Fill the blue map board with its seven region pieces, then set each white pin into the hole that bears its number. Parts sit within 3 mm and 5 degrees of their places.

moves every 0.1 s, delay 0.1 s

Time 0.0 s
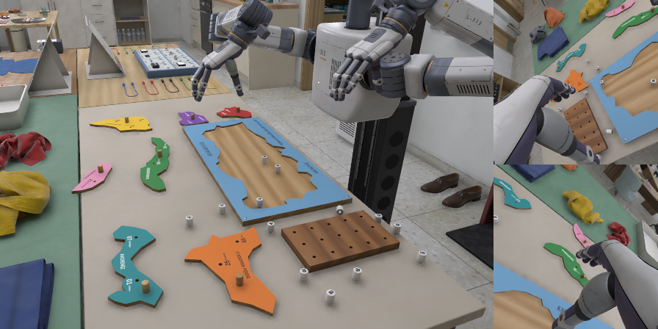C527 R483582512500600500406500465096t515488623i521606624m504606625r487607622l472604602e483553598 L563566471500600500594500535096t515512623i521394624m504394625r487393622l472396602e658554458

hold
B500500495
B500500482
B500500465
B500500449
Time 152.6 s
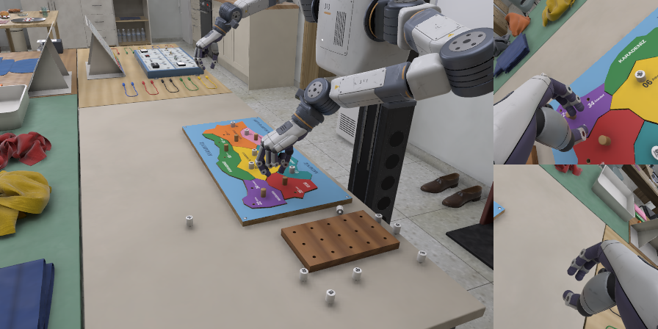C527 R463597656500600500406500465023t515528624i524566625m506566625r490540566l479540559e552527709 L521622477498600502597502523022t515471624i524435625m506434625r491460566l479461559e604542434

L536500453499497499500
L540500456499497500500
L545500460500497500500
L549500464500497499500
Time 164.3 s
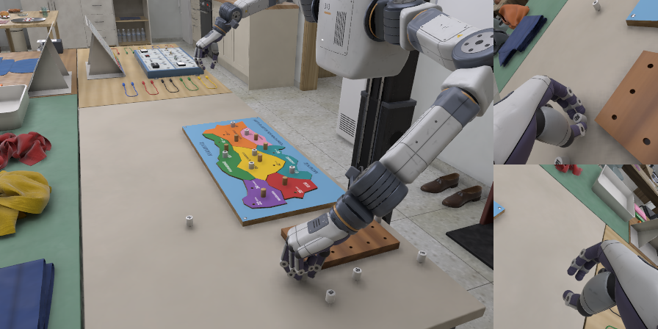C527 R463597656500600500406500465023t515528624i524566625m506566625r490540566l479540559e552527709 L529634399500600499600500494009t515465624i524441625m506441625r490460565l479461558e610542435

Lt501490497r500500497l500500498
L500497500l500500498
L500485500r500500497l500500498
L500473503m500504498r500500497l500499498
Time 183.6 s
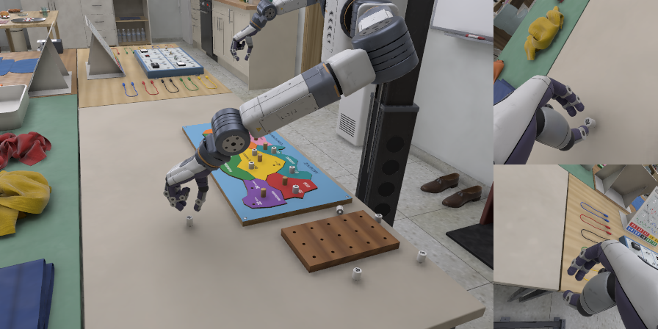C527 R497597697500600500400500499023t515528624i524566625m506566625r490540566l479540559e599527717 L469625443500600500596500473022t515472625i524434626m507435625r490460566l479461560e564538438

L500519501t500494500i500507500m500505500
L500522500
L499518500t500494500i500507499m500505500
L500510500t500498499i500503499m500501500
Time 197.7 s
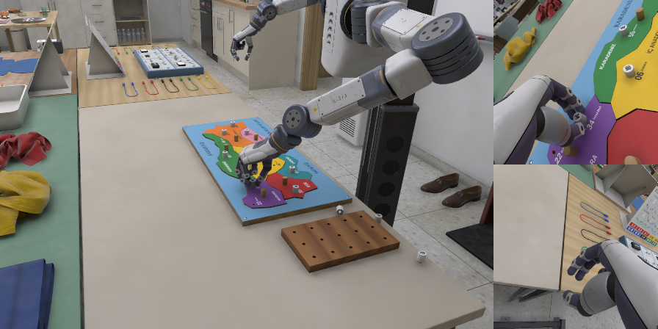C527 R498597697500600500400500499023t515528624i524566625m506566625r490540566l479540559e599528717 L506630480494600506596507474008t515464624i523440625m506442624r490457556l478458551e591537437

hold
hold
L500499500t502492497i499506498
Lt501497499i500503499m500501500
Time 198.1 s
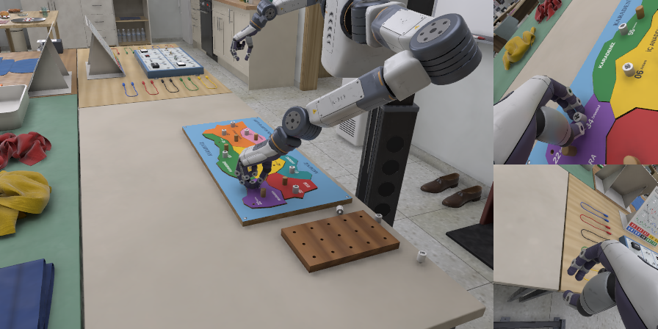C527 R498597697500600500400500499023t515528624i524566625m506566625r490540566l479540559e599528717 L506631480494600506596507474008t515464624i523440625m506441624r490457556l478458551e590537437

L500499500t500501500i500499500m500499500
L500497500t500503500i500497500m500497500
L500493500t500505500i500495500m500495500
L501491501i500496500
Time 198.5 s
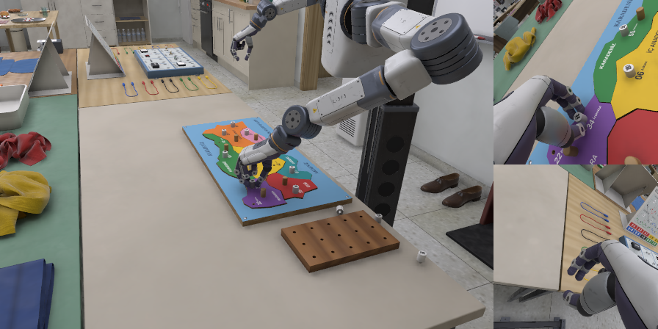C527 R498597697500600500400500499023t515528624i524566625m506566625r490540566l479540559e599528717 L506630480494600506596507474012t515466624i524438625m506440624r490457556l478458551e591537437

L500493501t500504500i500498500m500497500r500501502l500501501
Lm500498500r500502503l500502504
L500500500501500500500t500502500r500504505l500501503
Lt500502501m500498501r500502506l501501506
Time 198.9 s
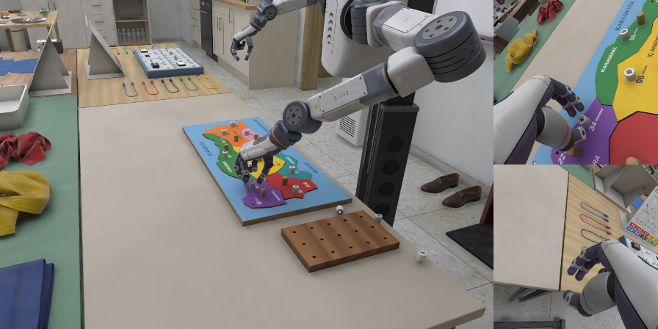C527 R498597697500600500400500499023t515528624i524566625m506566625r490540566l479540559e599528717 L506628480494600506596507474020t515470624i524435625m506436625r490458558l478460553e592536437

Lr500500504l500500503
L500498499t500500501i500499500r500499505l501501505
L503488497i500500501m500501500r500500502l500500502
L508479494500498500500m500501500r500500502
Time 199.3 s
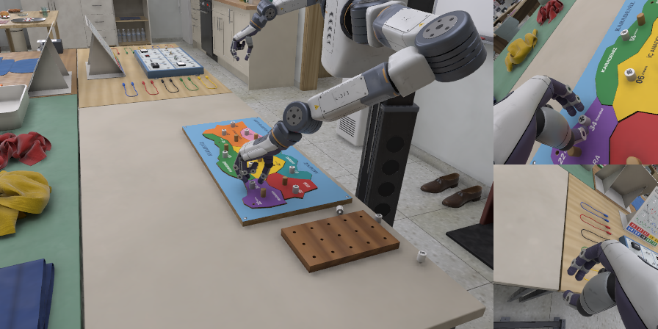C527 R498597697500600500400500499023t515528624i524566625m506566625r490540566l479540559e599528717 L506627480494600506596507474022t515472625i524435625m506434625r490460564l479461558e593536437

L524483483499496499500i500501500r500500501l500500501e536486508
L539493471499495499500e544481513
L547499465500494499500t500501500e541472516
L547500465500493499500e526461515
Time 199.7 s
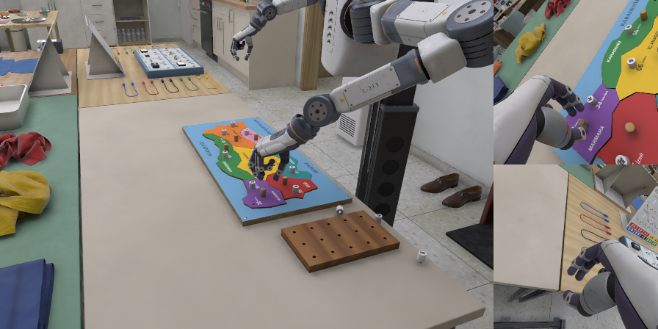C527 R498597697500600500400500499023t515528624i524566625m506566625r490540566l479540559e599527717 L519621470495600505598506479021t515471625i524435625m506435625r490460566l479461559e606530440

L538500472499495499500e510460511
L529500478499496499500
L525501481500496499500e484464504
L527501479500496499500e475462503
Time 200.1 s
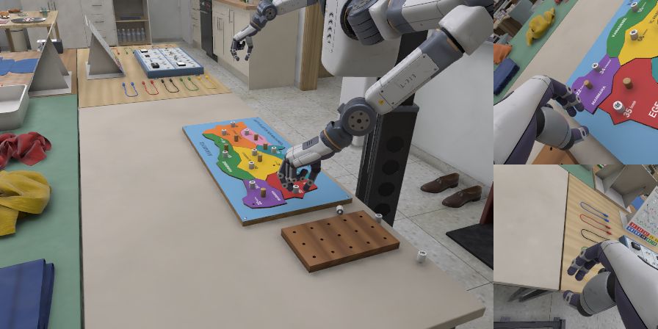C527 R498597697500600500400500499023t515528624i524566625m506566625r490540566l479540559e599527717 L534621459495600504599505487022t515472625i524435625m506435625r490460566l479461560e613514445

L536501472499495499500
L544500467499494499500
L549500464499493498500
L549501464500494498500
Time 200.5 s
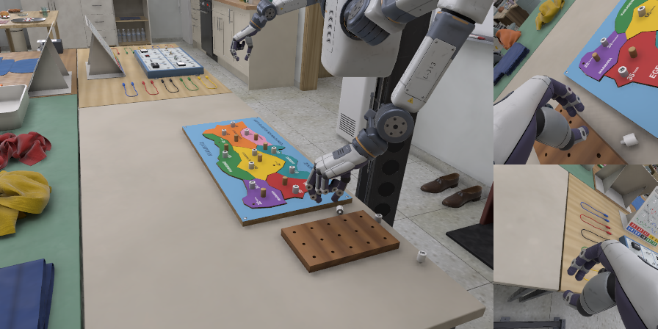C527 R497597697500600500400500499023t515528624i524566625m506566625r490540566l479540559e599527717 L550621446496600502600504495022t515472625i524435625m506435625r490460566l479461560e605499448

L548501465499494499500
L548501465499493499500
L548500464499493498500
L548500465499494498500
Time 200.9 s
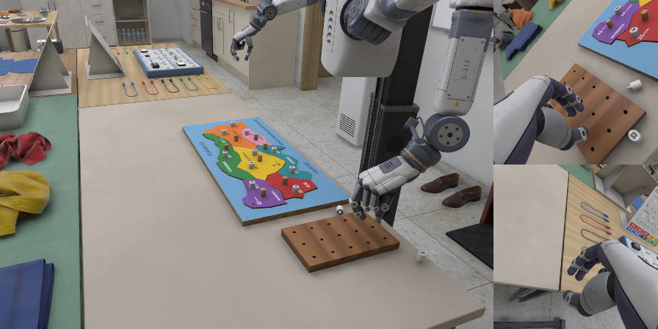C527 R497597697500600500400500499023t515528624i524566625m506566625r490540566l479540559e599527717 L571621430498600501600502505022t515472625i524435625m506435625r490460566l479461560e602496449

L547501465499493499500
L542503469499494499500
L529508478500496499500
L516511487500498499500
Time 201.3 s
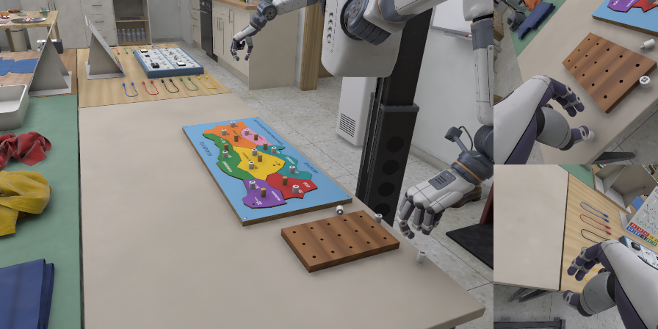C527 R498597697500600500400500499023t515528624i524566625m506566625r490540566l479540559e599527717 L590622415499600500599501514022t515472625i524435625m506435625r490460566l479461560e601500447

L506508495
hold
hold
hold
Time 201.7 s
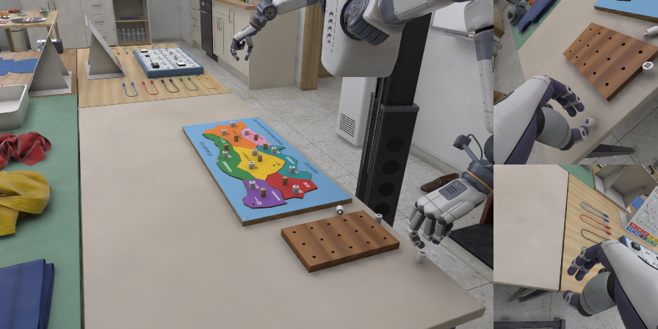C527 R498597697500600500400500499023t515528624i524566625m506566625r490540566l479540559e599527717 L592625413500600500599500515022t515472625i524435625m506435625r490460566l479461560e601504445

hold
L499510499
L498519499499499500500t500493500i500504500m500505500
L498522499
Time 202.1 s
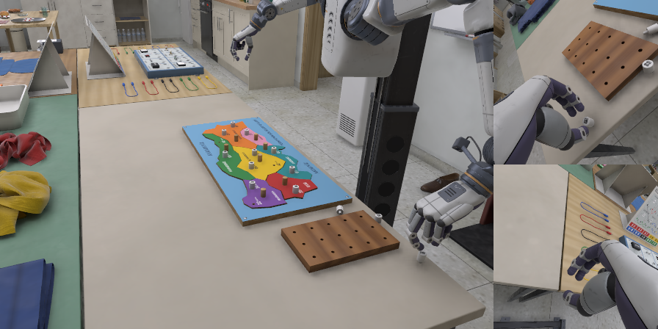C527 R498597697500600500400500499023t515528624i524566625m506566625r490540566l479540559e599527717 L592627413500600500599500515022t515472625i524435625m506435625r490460566l479461560e601506444

L500518499i500505500m500505500
L500511500t500497499i500501500m500501500
Lt501493498i499503499m500503499r500500499l500500499
Lt501489496i499504498m500505497r500500497l500500497
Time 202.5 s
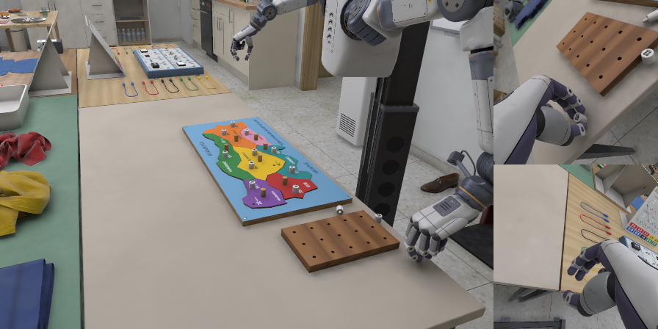C527 R498597697500600500400500499023t515528624i524566625m506566625r490540566l479540559e599527717 L592634413500600500599500516011t515466625i524439625m506440626r490460566l479461560e600512442

Lt501487496i499506498m500506497l501500497
Li499506498r500500497
Lr500500497l501499498
Ll501500498
Lr500500497l500500498e510497504
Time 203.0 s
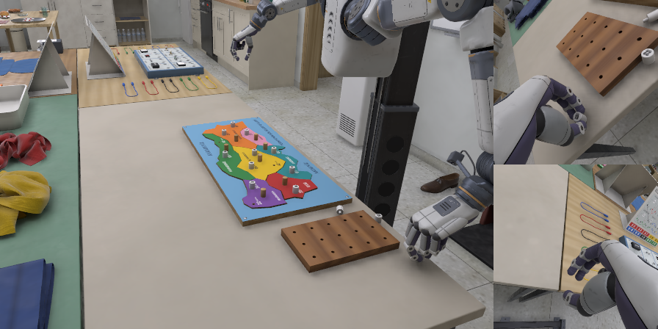C527 R498597697500600500400500499023t515528624i524566625m506566625r490540566l479540559e599527717 L591634413500600499599500516008t515463624i524440625m507441625r490460562l479460556e600512442

Lr500500497l500500498e520497507
Le524499508
Lr500499497l500499498e525500509
Le524501509
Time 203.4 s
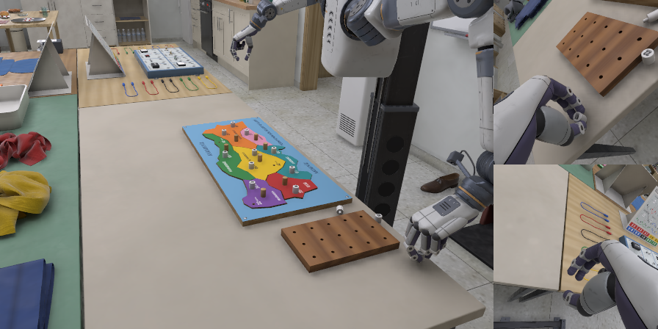C527 R498597697500600500400500499023t515528624i524566625m506566625r490540566l479540559e599527717 L592634413500600499599500516008t515463624i524440625m507441625r491460559l479460554e607512444

Le524502510
Lt500489496r499499499l500499499e523503510
Le521504510
Le519505509
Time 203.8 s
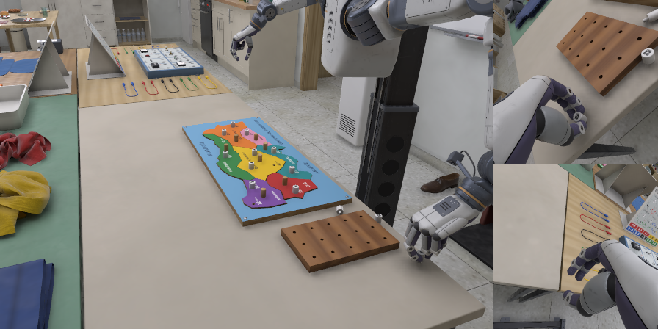C527 R498597697500600500400500499023t515528624i524566625m506566625r490540566l479540559e599527717 L591634413500600499599500516008t515463624i524440625m507441625r490459557l479459552e618513448

Lr500499499e519507509
Le519506510
Le518507510
Le516508509
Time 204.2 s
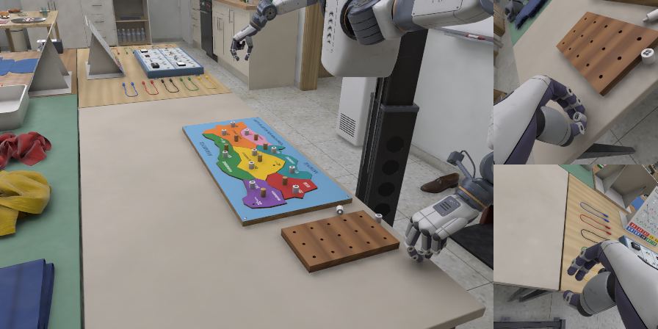C527 R498597697500600500400500499023t515528624i524566625m506566625r490540566l479540559e599527717 L592634413500600499599500516008t515463624i524440625m507441625r490458556l478458551e626515452

Le515508509
Le514508509
L500490500e510497509
L500476501e503482508
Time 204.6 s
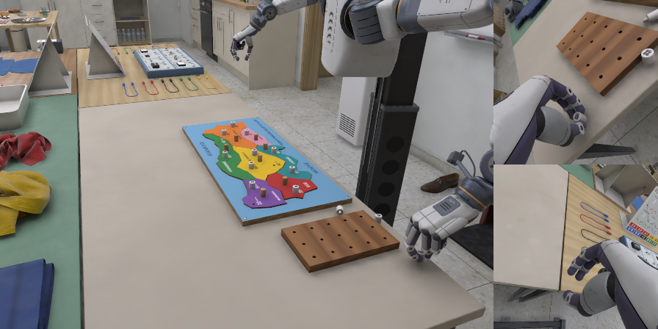C527 R498597697500600500400500499023t515528624i524566625m506566625r490540566l479540559e599527717 L592634413500600499599500516008t515463624i524440625m507441625r490458556l478458551e633518456

L493469507e499471509
L481469515501501500500e497471509
L467479524501502500500
L457492532501502501500
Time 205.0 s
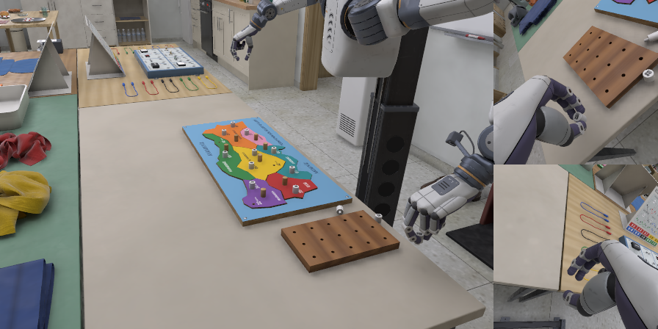C527 R498597697500600500400500499023t515528624i524566625m506566625r490540566l479540559e599527717 L588622416500600500599500515008t515463624i524440625m507441625r490458556l478458551e633508460

L452499537501502501500
L452500539501502501500
L453500541501502501500
L453500542501502501500
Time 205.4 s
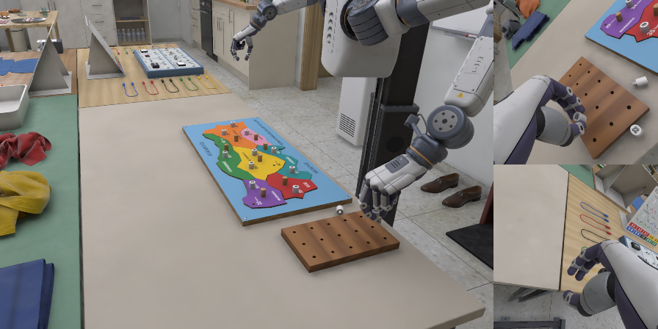C527 R498597697500600500400500499023t515528624i524566625m506566625r490540566l479540559e599527717 L569620432499600501599500512008t515463624i524440625m507441625r490458556l478458551e630505459

L454500542500502501500
L455500543500503501500
L456500544501503501500
L457500545501502501500e480520480
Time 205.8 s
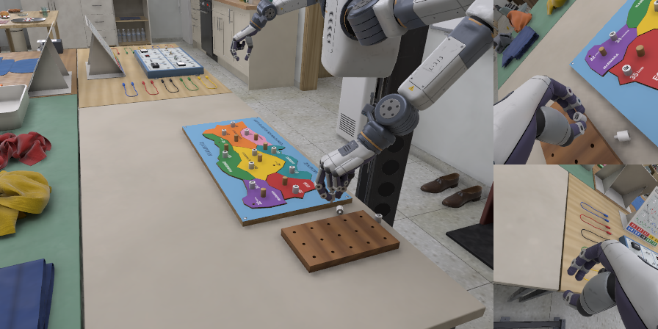C527 R498597697500600500400500499023t515528624i524566625m506566625r490540566l479540559e599527717 L549620451498600501600501509008t515463624i524440625m507441625r490458556l478458551e625509454

L458500546501502501500
L459499547501502501500
L460500548501502501500
L461500548500502501500
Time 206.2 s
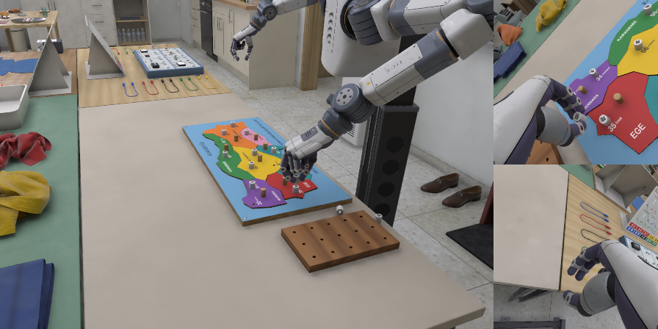C527 R498597697500600500400500499023t515528624i524566625m506566625r490540566l479540559e599527717 L531620471498600503600502506008t515463624i524440625m507441625r490458556l478458551e614519445

L462500550500503501500
L462500551
L464500551501502501500
L465500552501502501500
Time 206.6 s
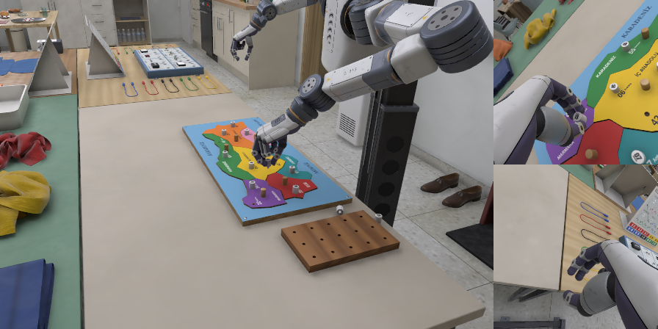C527 R498597697500600500400500499023t515528624i524566625m506566625r490540566l479540559e599527717 L517620490497600503600503502008t515463624i524440625m507441625r490458556l478458551e591533437

L466500553501502501500t501490497i499507498m499505498l500500499
L467500553500502501500
L468500554500502501500e425522523
L469500555501503501500
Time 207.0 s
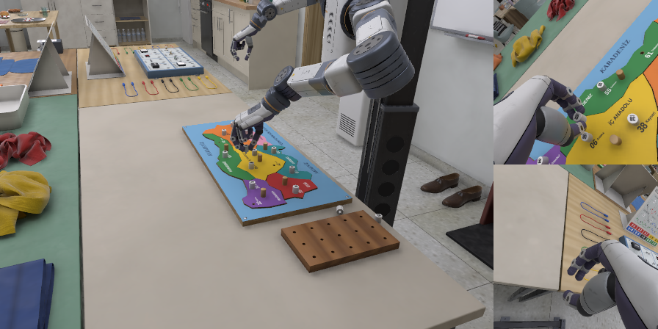C527 R498597697500600500400500499023t515528624i524566625m506566625r490540566l479540559e599527717 L500620516495600505600505500008t515464624i524440625m506441625r490458556l478458551e559546440

L470499555
L472500556501502500500
L474502552501502501500e450514542
L477504547500502501500e458511541
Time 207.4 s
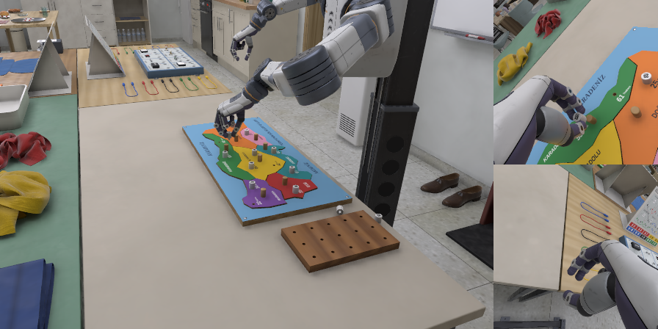C527 R498597697500600500400500499023t515528624i524566625m506566625r490540566l479540559e599527717 L488620540495600506600505496008t515464624i524440625m506441625r490457556l478459551e531554455

L485510532e474511529
L493518515e491513514
L499517503e500510503
Le501504500
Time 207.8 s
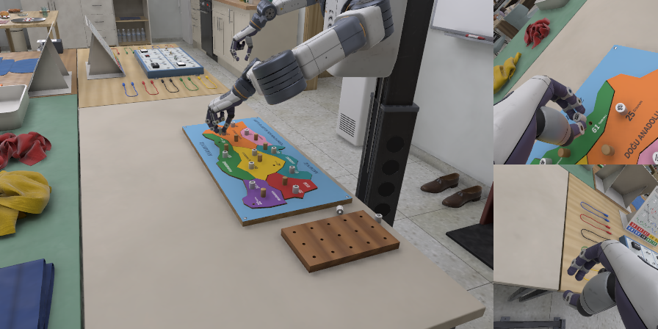C527 R497597697500600500400500499023t515528624i524566625m506566625r490540566l479540559e599527717 L481624554495600506600506495008t515464624i524440625m506441625r490457556l478459551e519559468

hold
L500500500
hold
L499502500501500500500
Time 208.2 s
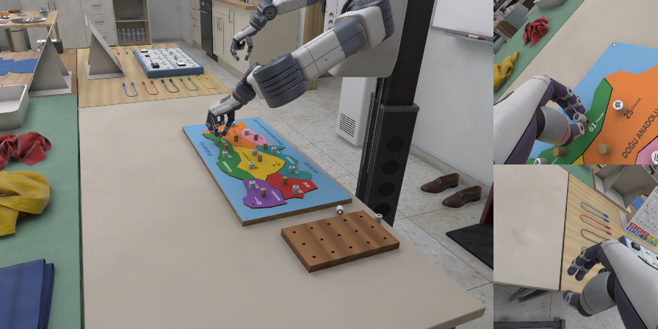C527 R498597697500600500400500499023t515528624i524566625m506566625r490540566l479540559e599527717 L481626554494600506600506495008t515464624i524440625m506441625r490457556l478459551e519561469

L498505500502500500500
L498507500
L499506500
L500506500
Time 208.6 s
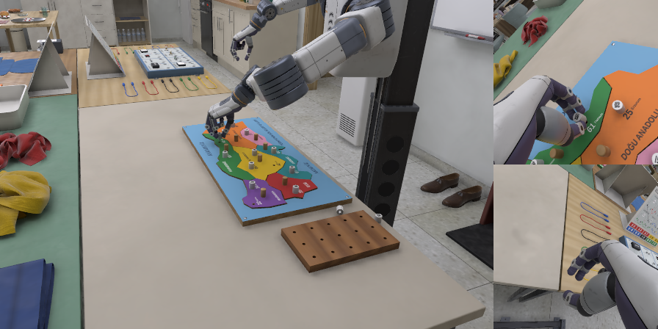C527 R498597697500600500400500499023t515528624i524566625m506566625r490540566l479540559e599527717 L481628554495600508600506495008t515464624i524440625m506441625r490457556l478459551e520562468

L500508500
L500507500
hold
hold
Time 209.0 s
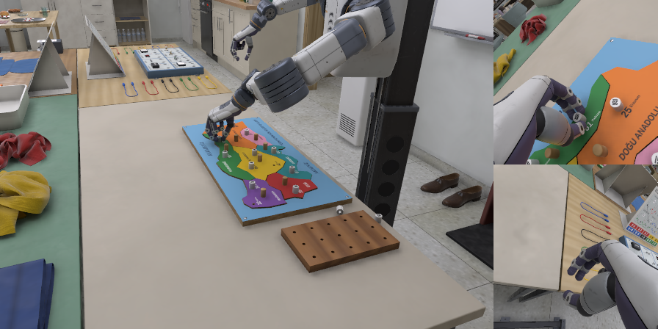C527 R498597697500600500400500499023t515528624i524566625m506566625r490540566l479540559e599527717 L481631554494600508600506495008t515464624i524440625m506441625r490457556l478459551e520563469

L500499500t501491497m500504499
Lt500496499i500503499m500502500
L500498500t500501500i500499500m500499500
L500497500t500503500i500497500m500497500
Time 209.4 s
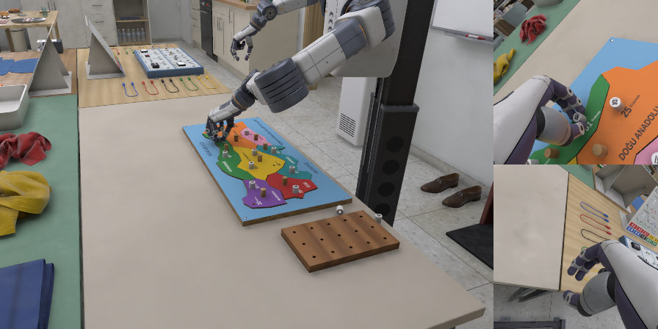C527 R498597697500600500400500499023t515528624i524566625m506566625r490540566l479540559e599527717 L481631554494600508600506495008t515464624i524440625m506441625r490457556l478459551e520563469

L500494500t500504500i500495500m500495500
L500491500t500507500i500494500m500494500r500502502l500501501
L500493500i500497500r500502506l501502505
Lt500504500r500500505l500501504
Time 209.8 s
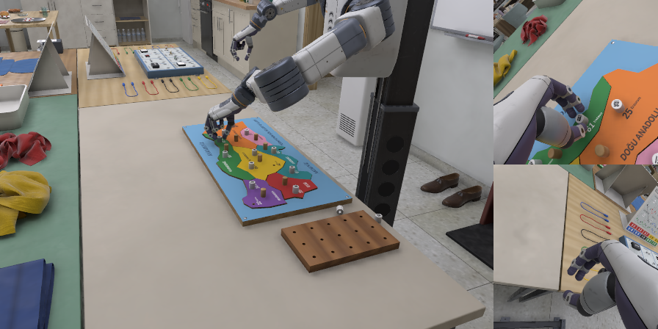C527 R498597697500600500400500499023t515528624i524566625m506566625r490540566l479540559e599527717 L481629554494600508600506495017t515468624i524436625m506437625r490458556l478459551e520562468

Lr500501504l501501506
L500500500m501500500r500500502
L501498499t501499500i500499500r500501505l501501504
L503487495500502500500i500500501r500500502l500500502e502488492
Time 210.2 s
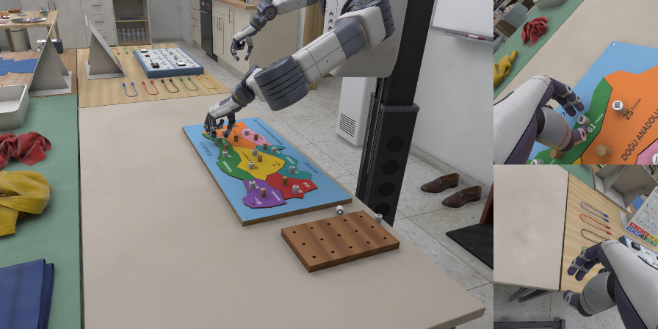C527 R498597697500600500400500499023t515528624i524566625m506566625r490540566l479540559e599527717 L481628554494600508600506495023t515472624i524435625m506434625r490460562l479461557e520562468

L506478487500505500500r500500502l500500502
L515483469500510500500i500501500r500500502
L525494451499515499500
L531499443499518499500r500500501
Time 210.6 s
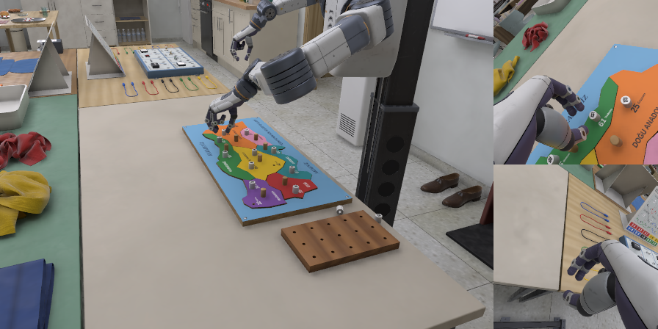C527 R497597697500600500400500499023t515528624i524566625m506566625r490540566l479540559e599527717 L484622548495600508599506487022t515471624i524434626m507434625r490460565l479461560e526555460

L534500442499519499500e574471456
L535500444499520499500e576469466
L535500447499519499500
L532500455499516500500
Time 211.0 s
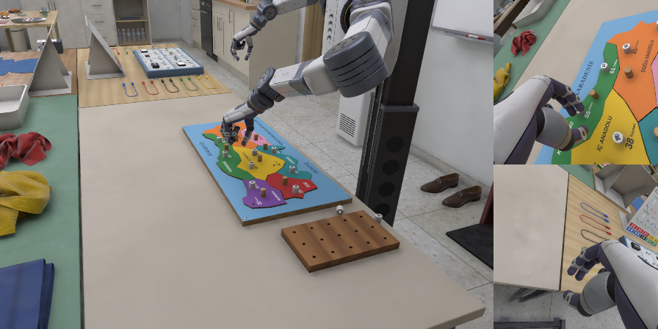C527 R498597697500600500400500499023t515528624i524566625m506566625r490540566l479540559e599527717 L497621522498600507591504460022t515471624i524435625m507434625r490460566l479461560e556543440

L529501462500514500500
L527501465499513499500
L526500467499513499500
L527500468499513500500
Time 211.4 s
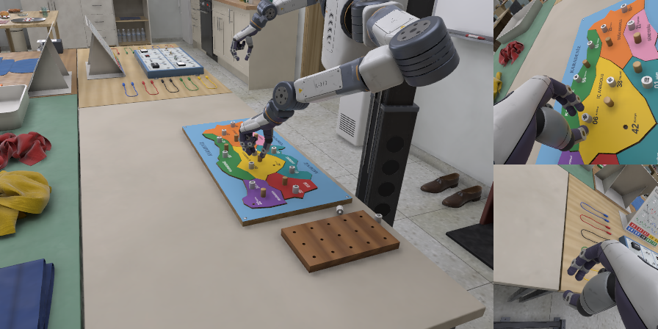C527 R498597697500600500400500499023t515528624i524566625m506566625r490540566l479540559e599527717 L510621505500600506581504441022t515471624i524435625m507434625r490460566l479461560e583537436

L528501469499513500500
L532501467499514499500
L535500465499515500500
L539500463499516500500
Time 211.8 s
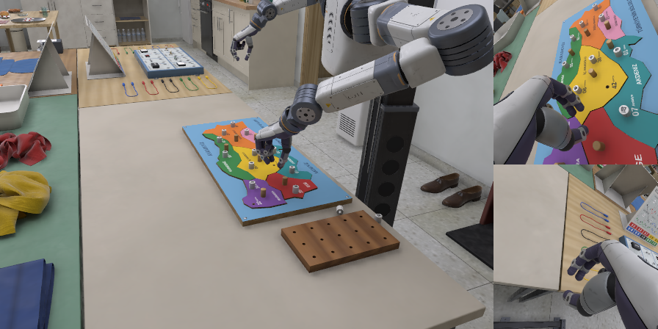C527 R498597697500600500400500499023t515528624i524566625m506566625r490540566l479540559e599527717 L523622490501600504568502427022t515471624i524435625m507434625r490460566l479461560e600533439

L545500460499518500500
L549500459499519500500
L552500460499519500500
L552500461499519500500
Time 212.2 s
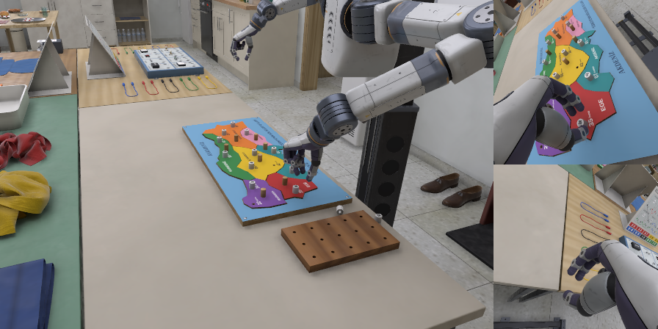C527 R498597697500600500400500499023t515528624i524566625m506566625r490540566l479540559e599527717 L541621473501600503548502412022t515471624i524435625m507434625r490460566l479461560e618531445

L553501462499519500500
L554501464499519500500
L555501465498518499500
L548504470498516499500
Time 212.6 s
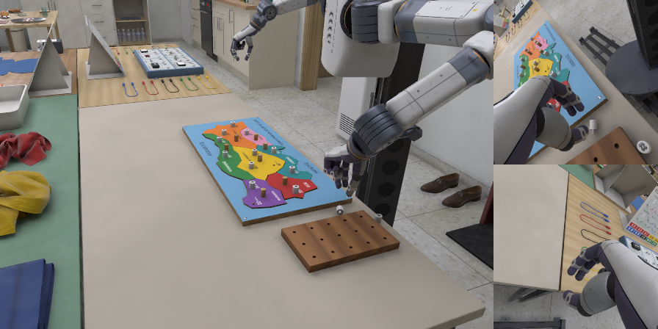C527 R498597697500600500400500499023t515528624i524566625m506566625r490540566l479540559e599527717 L564621456499600502522502402022t515471624i524435625m507434625r490460566l479461560e629529451

L534509480499511499500
L518511489499506499500
L507507495499503499500
hold
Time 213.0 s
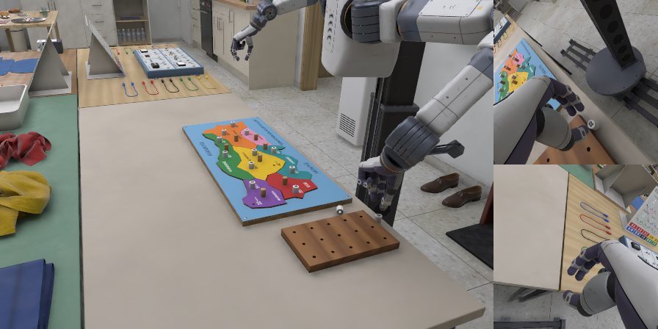C527 R498597697500600500400500499023t515528624i524566625m506566625r490540566l479540559e599527717 L579624447499600500506500400022t515471624i524435625m507434625r490460566l479461560e632528454

hold
L499510499
L499520499500501499500t500496500i500504500m500504500
L499522499
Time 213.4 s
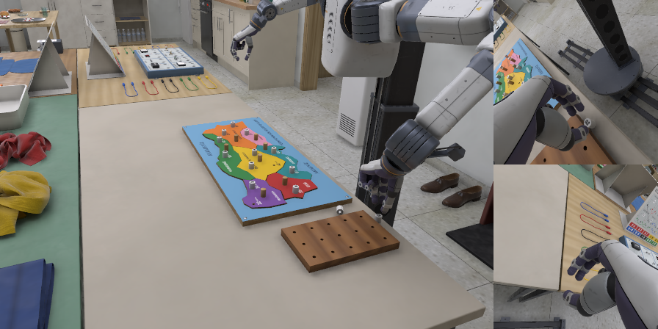C527 R498597697500600500400500499023t515528624i524566625m506566625r490540566l479540559e599527717 L579626446500600500505500400022t515471624i524435625m507434625r490460566l479461560e631529453

L499518499t500496500i500504500m500504500
L500510500t500496500i500504500m500504500e498507498
Lt499499500i500501500m499500500
Lt499495498i499503499m499502499r500500499l500500499
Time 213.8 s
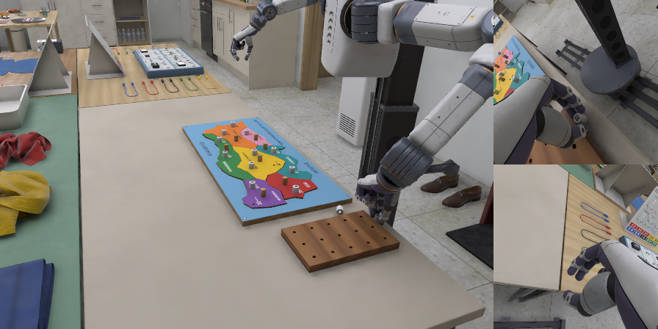C527 R497597697500600500400500499023t515528624i524566625m506566625r490540566l479540559e599527717 L579634446501600500504500400012t516467624i524439625m507439625r490460566l479461560e628532450

Lt500494498m500502499r500500497l501500497
Lt500496499
Lt500496499r500500497
L501498500t500495499i500503499m500504499r500500497l500500498
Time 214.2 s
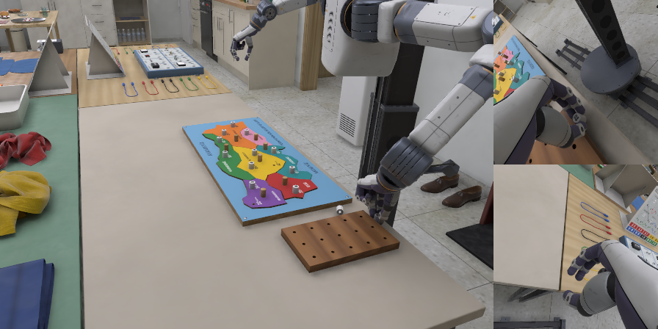C527 R497597697500600500400500499023t515528624i524566625m506566625r490540566l479540559e599526717 L579634446501600500504500400010t515465623i523441625m506439625r490460564l479461558e628533450

L500486500l500500498
L498473500500499500500t501494498r500500497l500500498
L487469503500494500500t501493498i499504499r500500497l501499498
L472471506500488500500t501492497m499504498l501499498
